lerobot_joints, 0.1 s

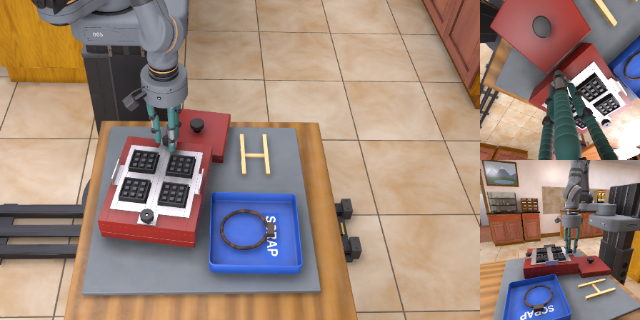R joints 38 -86 35 117 -8 32 -129, 405 158 954, 0 1 -100, 17 99 1, 35. Torso joints 845. Base. Camera 1354 246 1895, -68 6 -73, 4 100 5
{"j1.pos": 37.5, "j2.pos": -86.5, "j3.pos": 34.8, "j4.pos": 117.0, "j5.pos": -8.1, "j6.pos": 32.2, "j7.pos": -129.4, "grip.pos": 27, "t1.pos": 845.3, "forward.pos": 0.0, "left.pos": 0.0, "turn_left.pos": 0.0}

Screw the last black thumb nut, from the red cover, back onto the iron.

{"j1.pos": 36.0, "j2.pos": -85.1, "j3.pos": 34.3, "j4.pos": 118.2, "j5.pos": -8.0, "j6.pos": 31.4, "j7.pos": -154.5, "grip.pos": 27, "t1.pos": 845.3, "forward.pos": 0.0, "left.pos": -0.2, "turn_left.pos": 0.0}
